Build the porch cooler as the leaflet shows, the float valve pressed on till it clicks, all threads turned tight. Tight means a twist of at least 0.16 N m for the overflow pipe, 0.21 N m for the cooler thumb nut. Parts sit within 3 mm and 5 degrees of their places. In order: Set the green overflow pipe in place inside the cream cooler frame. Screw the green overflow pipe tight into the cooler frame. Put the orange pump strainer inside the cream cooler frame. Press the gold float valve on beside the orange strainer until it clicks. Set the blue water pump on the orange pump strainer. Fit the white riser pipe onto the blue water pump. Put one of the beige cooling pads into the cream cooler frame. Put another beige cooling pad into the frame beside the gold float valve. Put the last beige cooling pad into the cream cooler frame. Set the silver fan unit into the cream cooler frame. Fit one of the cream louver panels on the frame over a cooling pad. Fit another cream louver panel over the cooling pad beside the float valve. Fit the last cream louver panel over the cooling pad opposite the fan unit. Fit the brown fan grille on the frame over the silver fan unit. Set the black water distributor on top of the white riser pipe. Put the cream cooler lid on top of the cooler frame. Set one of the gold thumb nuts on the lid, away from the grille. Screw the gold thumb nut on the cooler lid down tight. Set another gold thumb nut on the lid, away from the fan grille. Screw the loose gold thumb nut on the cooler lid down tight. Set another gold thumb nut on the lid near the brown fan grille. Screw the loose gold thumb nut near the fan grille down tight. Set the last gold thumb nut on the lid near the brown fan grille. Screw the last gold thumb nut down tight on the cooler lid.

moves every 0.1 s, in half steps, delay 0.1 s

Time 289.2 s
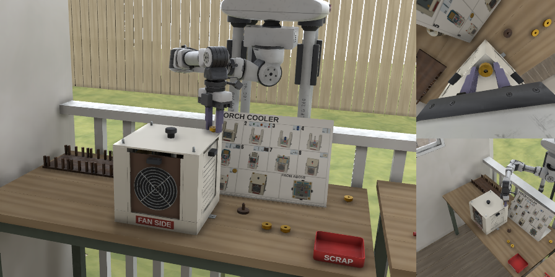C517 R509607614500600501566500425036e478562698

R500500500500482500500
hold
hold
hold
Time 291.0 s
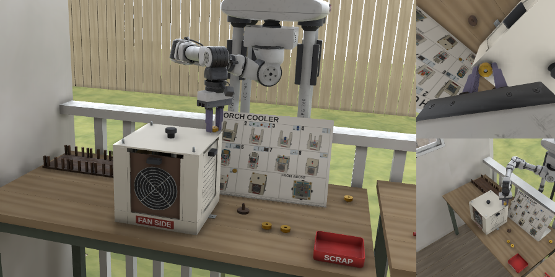C517 R509607614500600500426500433029e479553700

R501502498500614500500
R500502500500614500500
R500502500500614500500
R500502500500614500500
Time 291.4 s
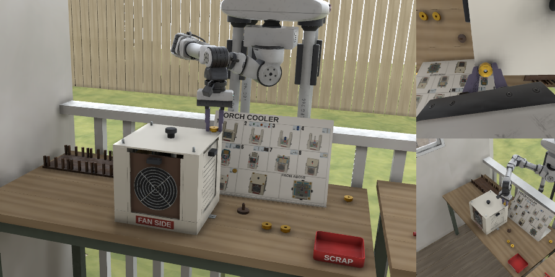C517 R509607614500600501400500507029e481548700

R500502500500614500500e506484501
R500502500500614500500e498506499
R500502500500614500500
R500502500501614498500e501498498
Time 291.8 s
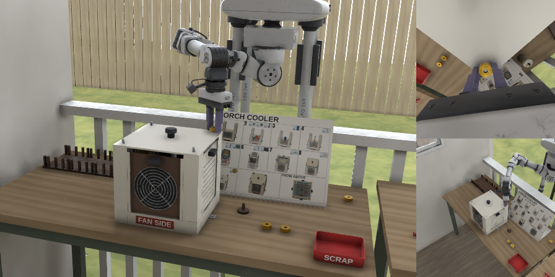C517 R509607614500600500436500577029e482545700

R500502500501614498500e498506499
R500502500500614500500
R500502500502614501500e504488500
R500502500502610501500
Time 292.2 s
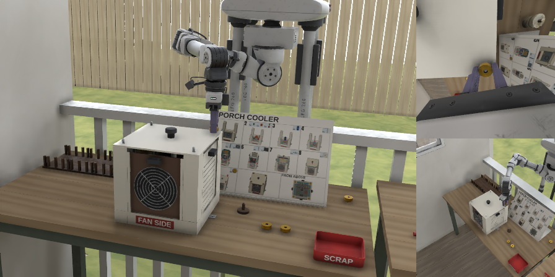C517 R509607614500600500520500598029e482545701

R500502500501590498500
R500502500501564498510
R500502500501536498507
R502502501502510501500
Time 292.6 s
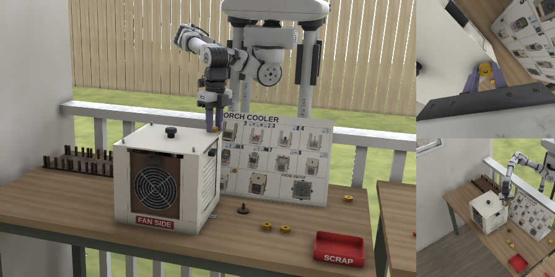C517 R509607613500600500575500567029e483541701

R502502501500460500500
R500500500500414500500
R497498501500390500500
R498500499500386500500
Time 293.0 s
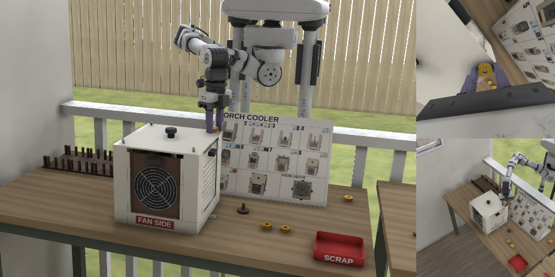C517 R509607614500600500558500581036e483542701

R500500500500386500500
R500500500500386500500
R500498500500386500500
R500500500500388500500
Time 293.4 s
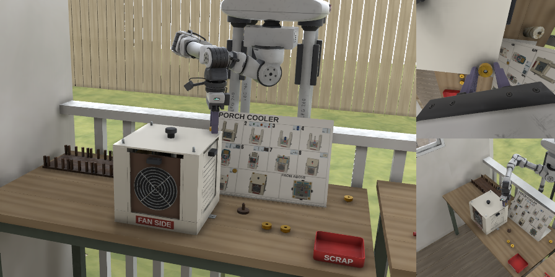C517 R509607614500600501492499600036e481548700

R501500498498388499500
R500500500498386499500e493532497
R500500500499386502500
R500500500499386502500
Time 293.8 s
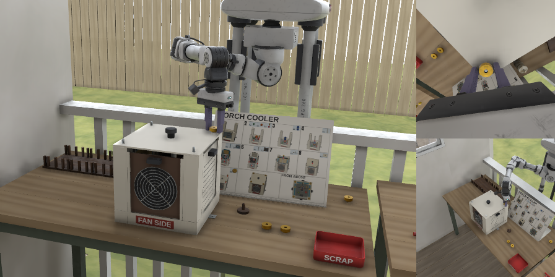C517 R509607614500600500417500556036e479553699

R500500500500386500500
R500500500500386500500
R500500500500386500500
R500500500500386500500
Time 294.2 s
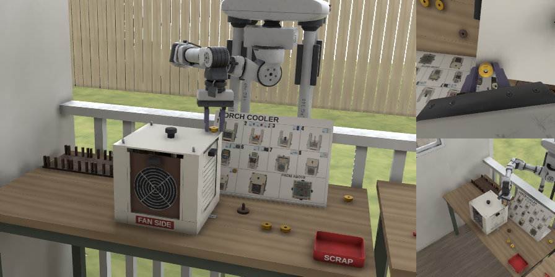C517 R509607614500600500402500479036e479557699

R500500500500386500500
R500500500500386500500
R500500500500386500500
R500500500500386500500
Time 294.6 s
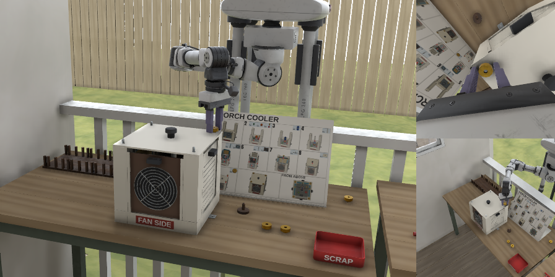C517 R509607614500600501447501415036e478561698

R500500500500386500500
R500500500500386500500
R500500500500386500500
R500500500500390500500e501486503
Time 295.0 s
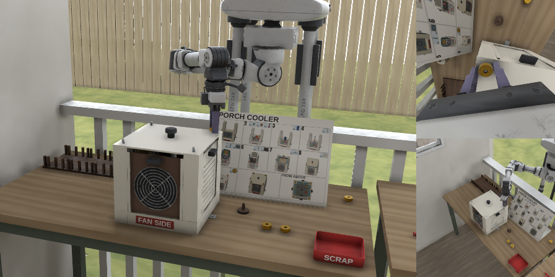C517 R509607614500600501524501403036e478564698

R500500500500412500500
R500500500500438500488
R501502498498464499500
R500500500500482500500
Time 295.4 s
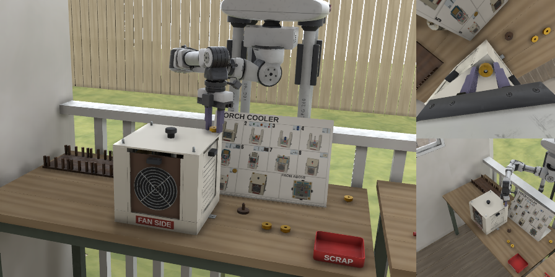C517 R509607614500600501577500436036e478562698

R500500500500494500500
hold
hold
hold
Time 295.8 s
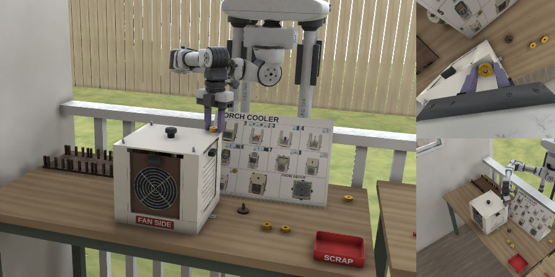C517 R509607614500600500582500443036e478563698

hold
hold
hold
R500500500500546500496
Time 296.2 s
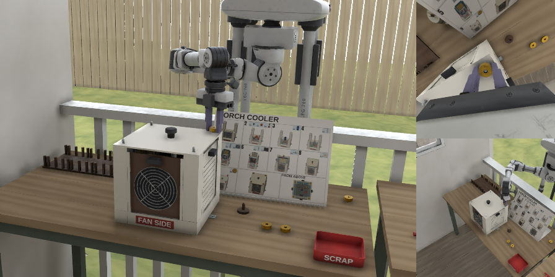C517 R509607614500600500582500442028e478563698

R500500500500590500500
R500500500500614500500
R500500500500616500500
R500500500500616500500
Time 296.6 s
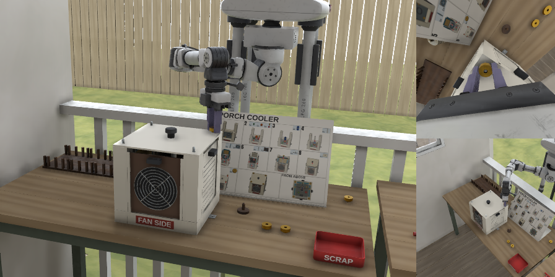C517 R509607614500600500544500410027e478561698

R500500500501616498500
R502500501501616498500
R502500501500616500500
R502500501500616500500
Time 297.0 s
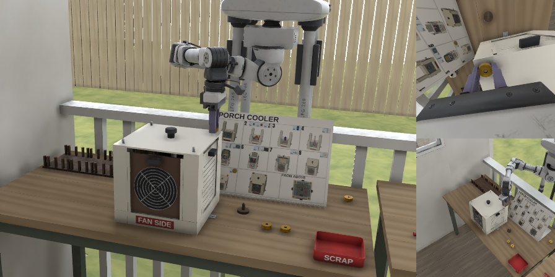C517 R509607614500600500465500406027e479557699

R500500500501616498500
R500500500501616498500
R501500498503616499500
R501500498503616499500
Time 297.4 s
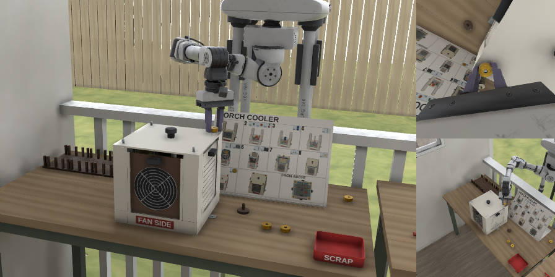C517 R509607614500600500412500452027e479552700

R501500498500616500500
R500500500500616500500
R500502500500616500500
R500500500500616500500e503492499
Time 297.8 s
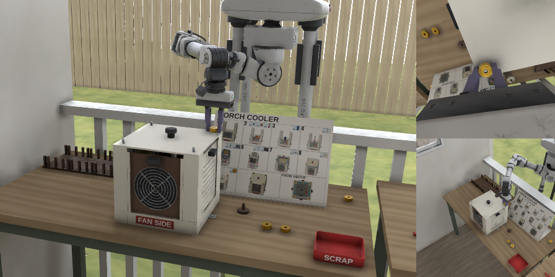C517 R509607614500600500409500541027e481547700

R500500500500616500500e498506499
R500502500500616500500
R500500500500616500500e499506497
R500500500501618498500
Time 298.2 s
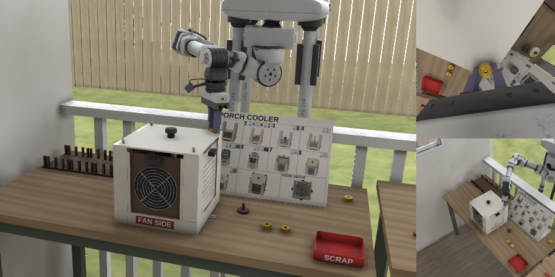C517 R509607614500600500467500594027e482545700

R500502500501610498500e502494501
R500502500500574500500
R500500500500532500500
R500500500500508500493
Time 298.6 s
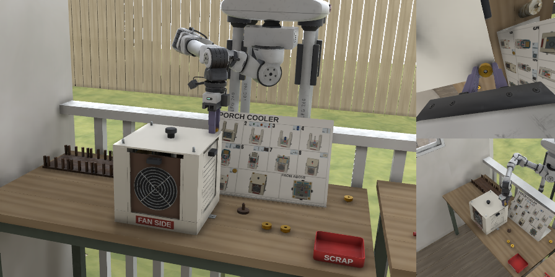C517 R509607614500600500535500594030e482544700

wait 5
R500500500500500500510
R500500500500500500507
hold
hold
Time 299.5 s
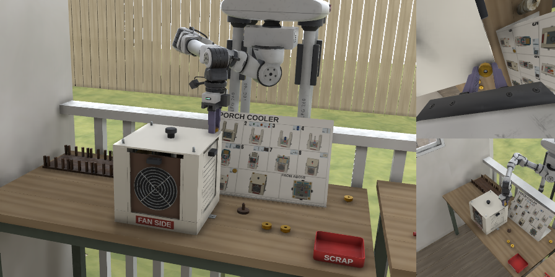C517 R509607614500600500539500592029e482544700

hold
hold
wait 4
R504472502500498500500e500500500
R513446501500494500500e498506499
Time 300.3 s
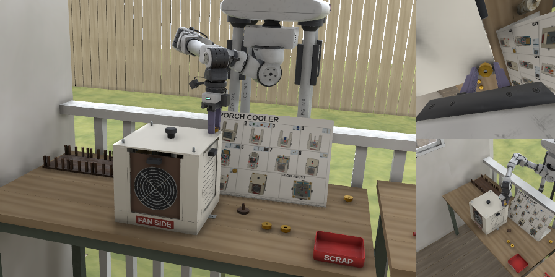C517 R509607614500600500539500592036e482544700

R538442504500484500500e502502490
R566458505500472500508e509496480
R599486509502460501500
R622510511502452501500
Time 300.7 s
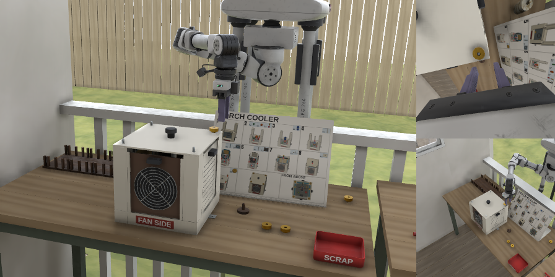C517 R516597614500600500529500596036e482544699

R633524511500446500500
R635526512500444500500
R635526512500444500500
R635526512501446498500e538518425
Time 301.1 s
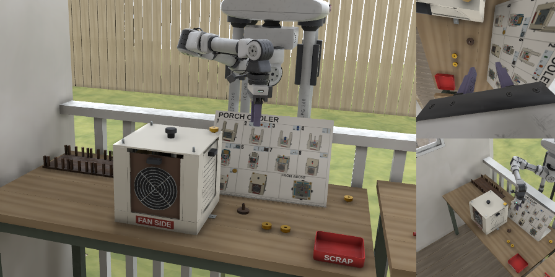C517 R546601617499600500487500599044e487544689

R635526512501446498500
R635524512501444498500
R635524512500444500500
R635524512498446499500
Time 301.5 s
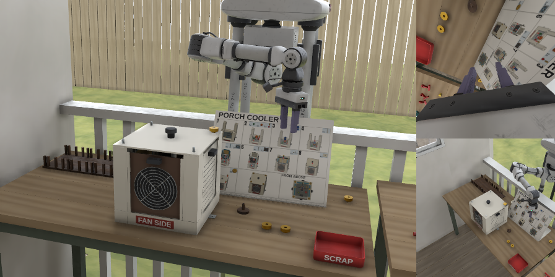C517 R573606619500600501450499587044e497547673

R633526511498446499500
R633526511500444500500e592524423
R636524510501444498500
R633528511501446498500
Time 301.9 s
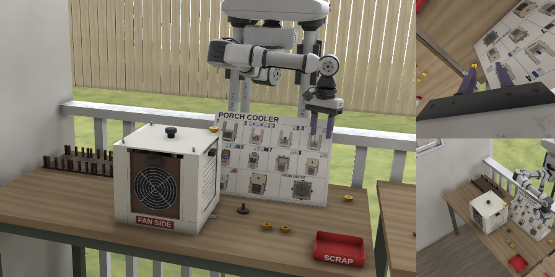C517 R601612622499600501421499561044e514550656

R622536511500450500500
R607552511500456500500
R572584506498472499500
R539612502499486497500
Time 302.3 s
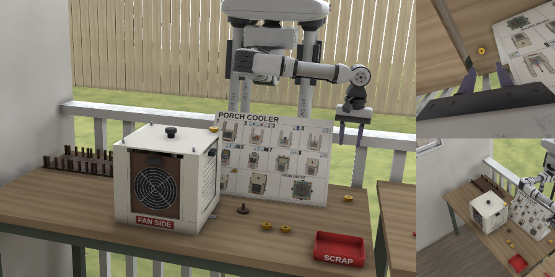C517 R623619624498600501406498534044e535555644

R513628499499494497500
R503628499
R500612500
R499588502
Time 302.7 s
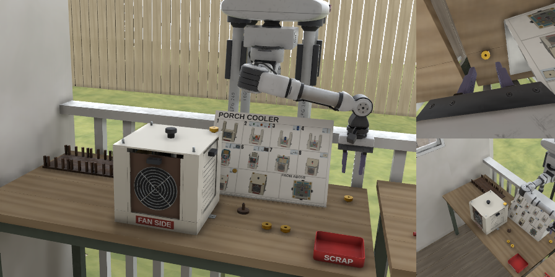C517 R628643624499600500404499527044e540568641

R499556502
R498530499
R499512497
R500506500
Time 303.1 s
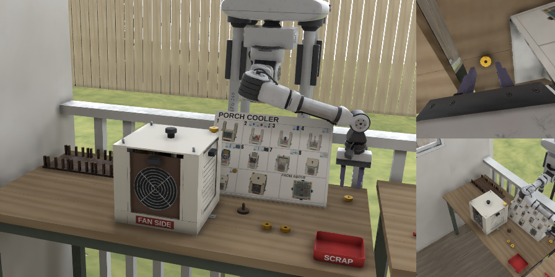C517 R628657624499600500404499527044e541574640

hold
hold
hold
R500520500
R500538500e504530500
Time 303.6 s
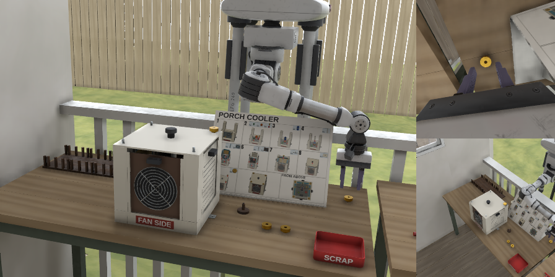C517 R628657624499600500404499527044e542575640

R502550501e504534500
R502546501
R500534500
R500518500500500500479
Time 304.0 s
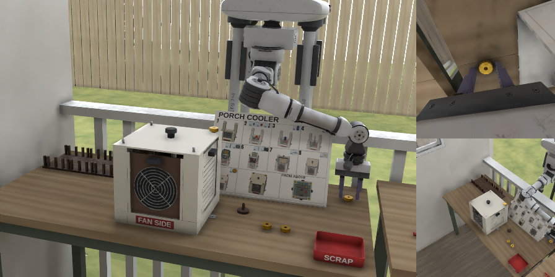C517 R628667624499600500404499527044e543580640

R500508500
R500504500
hold
hold
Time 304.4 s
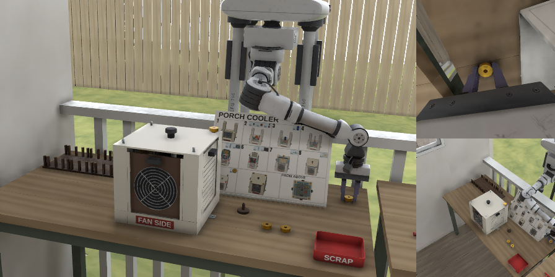C517 R628669624499600500404499527029e543582640

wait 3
R500472500
R500440500
R500402500
R499380502
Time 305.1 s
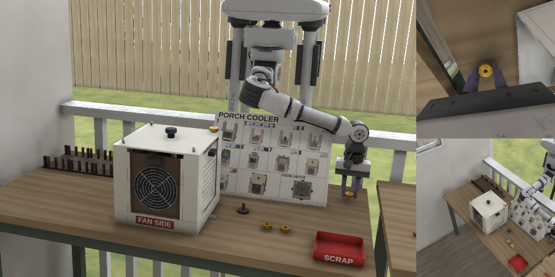C517 R628663624499600500404499527029e542579640

R498366499
R493366501
R473370501502494501500
R447382500502486501500
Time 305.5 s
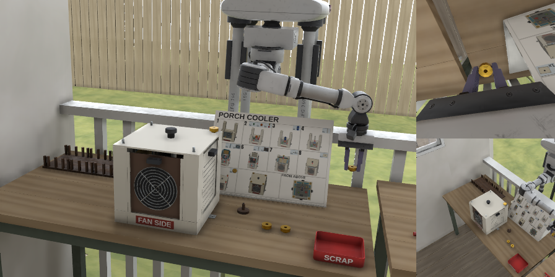C517 R627637624500600500404500527029e539565642

R416408502502476501500
R391434504500470500500e403476546
R374458503500468500500e391490557
R368472502500466500500e390502565
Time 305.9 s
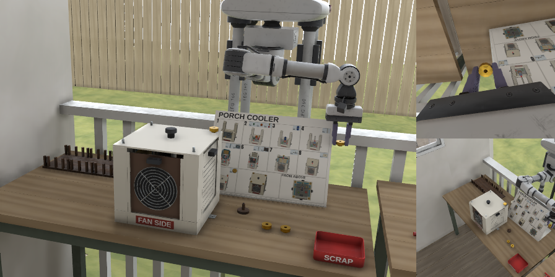C517 R612617625500600500401500512029e524555649

R365478503501464503500e393506573
R365478503501464503500
R365478503502464501500
R365478503500464500500
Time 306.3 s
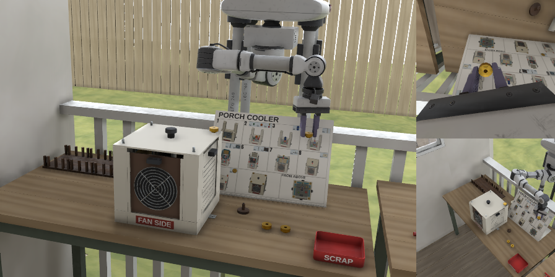C517 R585612625499600500401499488029e502556663

R367478504500464500500
R367476504500464500500
R366476501501464503500
R366478501501464503500
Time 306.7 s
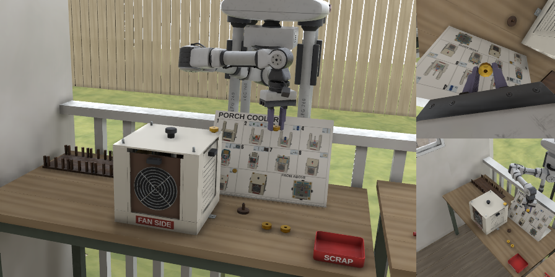C517 R557607626500600501407500463029e486558682

R367478504500464500500e463490588
R367478504500464500500e471482585
R367476504500464500500e478480578
R368478502500464500500e487476569
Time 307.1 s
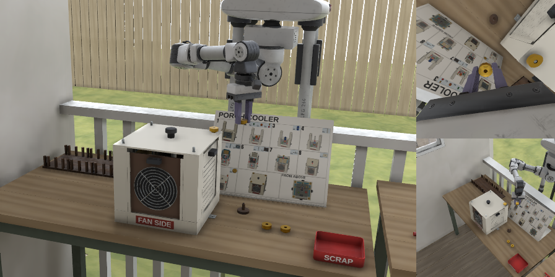C517 R533603627500600501417501444029e478557700

R366476501499464502500e490484557
R365476503499464502500e492490547
R367478504500464500500e498478539
R367478504502464501500e501476531
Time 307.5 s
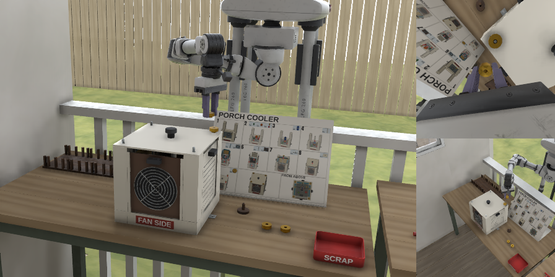C517 R502598627500600501436501423029e475555713

R368476502499464502500
R368476502499464502500
R378480503499466502500
R396486502502472501500
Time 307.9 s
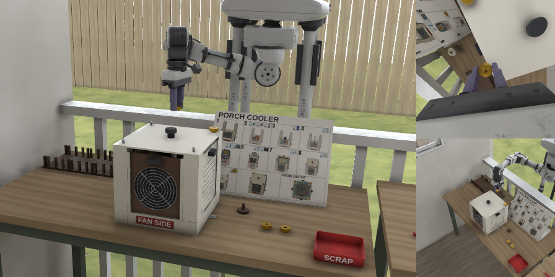C517 R475593628501600501457501410029e475552717

R426502500499480502500
R454520499499486502500
R478526499
R494520499
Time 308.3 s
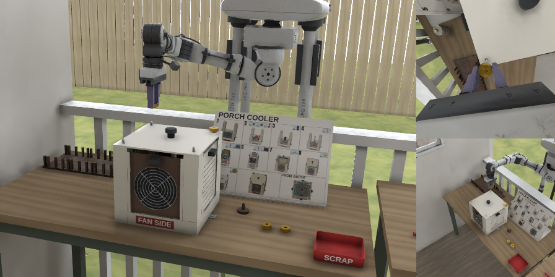C517 R458593629500600501472501404029e475554715

R501512498
hold
R502502501
hold
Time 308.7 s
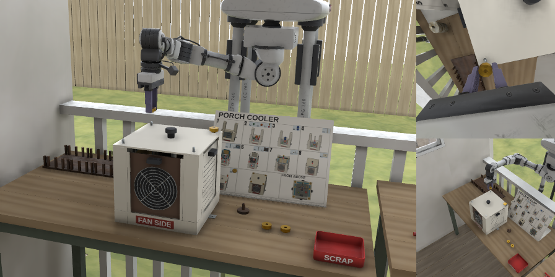C517 R457596628500600501473501404029e475555716

hold
R501500498
R501504498
R500518500
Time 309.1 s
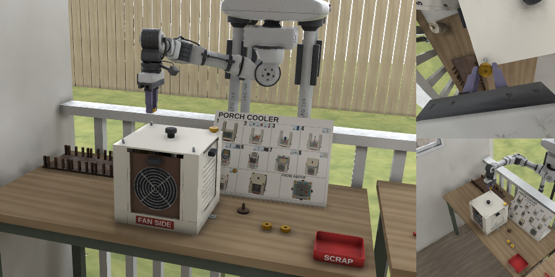C517 R457596628500600501473501404029e475555716

R500532500
R500536500
R500530500
R500522500
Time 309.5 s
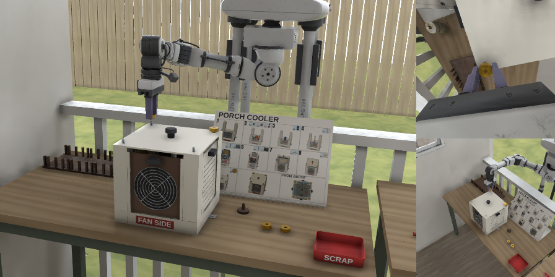C517 R457602628500600501473501404029e474558716

R500518500
R500518500
R500516500
R500510500
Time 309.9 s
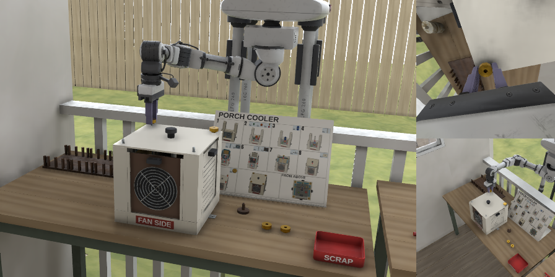C517 R457606628500600501473501404029e474560717

hold
hold
R500504500500544500500
R500504500500590500500
R500504500500616500500
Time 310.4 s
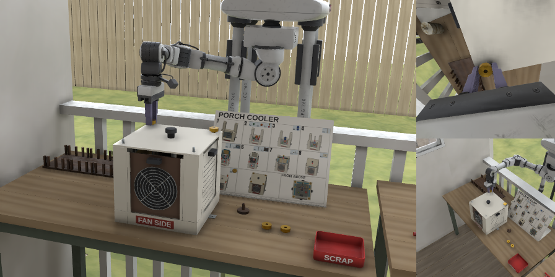C517 R457607628500600501471501404029e474560717

R500504500500618500500
R500504500500618500500
R500504500500618500500
R500504500500618500500
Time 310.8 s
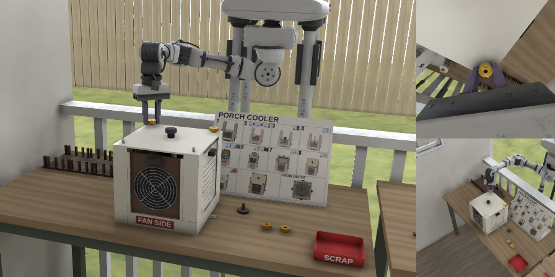C517 R457607628500600501408500462029e474558717

R500504500500618500500
R500504500500618500500
R500504500502620501500
R500504500502620501500
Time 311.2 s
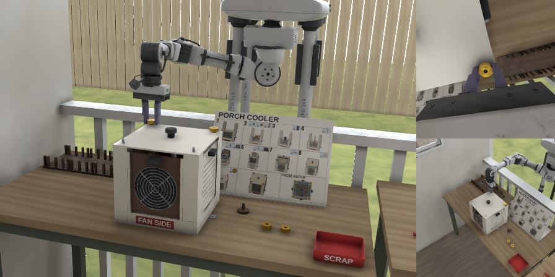C517 R457607628500600501405500532029e475555717

R500504500502618501500e503492499
R500504500502618501500
R500504500502618501500
R500504500502618501500
